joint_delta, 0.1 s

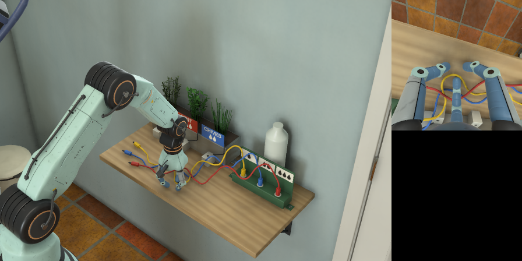R joints -20 41 98 -4 35 -72, 475 185 15, 0 0 -100, -10 100 0, 31, tips 0 -23 147, 19 11 147, -21 12 147. Torso joints 292. Base. Camera -115 -1028 1290, 38 69 -62, 87 -49 0

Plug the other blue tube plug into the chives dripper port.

R501475524500506500501t500500500i501501500m501499500 B500500500
